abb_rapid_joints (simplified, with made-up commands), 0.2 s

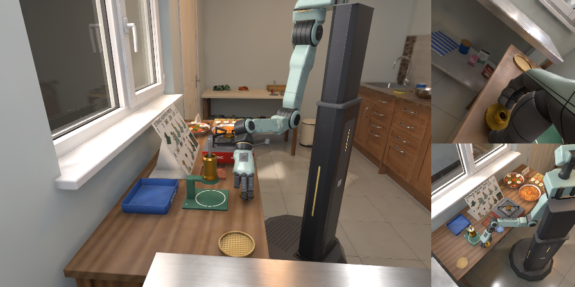R joints -89 9 92 24 -71 -41, 0 528 23, 0 1 -100, -61 79 1, 54, tips 19 20 149, 31 93 150, 8 93 150, -13 48 80. Torso joints 710. Base. Camera -546 1249 561, 66 -66 -35, -71 -71 -1
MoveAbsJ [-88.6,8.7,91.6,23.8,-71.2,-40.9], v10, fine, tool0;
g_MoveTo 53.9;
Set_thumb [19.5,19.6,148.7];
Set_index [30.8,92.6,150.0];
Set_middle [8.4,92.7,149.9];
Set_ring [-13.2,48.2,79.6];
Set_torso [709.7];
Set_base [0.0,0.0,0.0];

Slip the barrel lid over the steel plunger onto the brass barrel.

MoveAbsJ [-88.5,8.6,90.6,24.0,-70.1,-41.5], v30, fine, tool0;
g_MoveTo 38.9;
Set_thumb [19.4,22.8,148.7];
Set_index [30.9,91.9,149.5];
Set_middle [8.5,92.1,149.5];
Set_ring [-13.2,48.2,78.6];
